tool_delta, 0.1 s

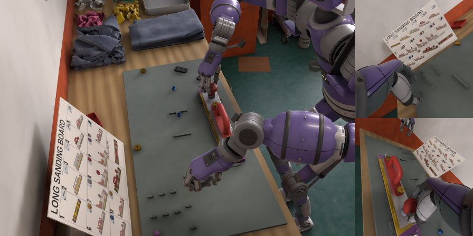R 76 821 1010, 1 100 0, -62 1 -78, 39, tips 14 18 124, 24 73 125, 6 72 125, -10 43 56. L 24 756 520, 0 100 0, 98 0 19, 38, tips 15 -20 124, 24 -73 125, 6 -73 125, -10 -40 66. Base. Camera 915, -5 70 72, 100 7 0

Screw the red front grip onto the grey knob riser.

R499500501499500551485t501517497i499491499m500492498r500500500 L500500500t500500500i500500500m500500500r500500500 B500500500
